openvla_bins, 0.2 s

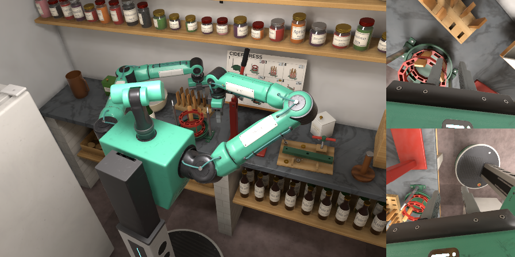R 120 -54 1500, 11 74 67, -21 67 -71, 42. L 40 -188 1901, 11 67 73, 99 -13 -2, 31. Base. Camera 1341, -11 -73 -67

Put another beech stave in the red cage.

128 128 128 128 128 128 96 135 109 163 141 166 161 71 128 128 128
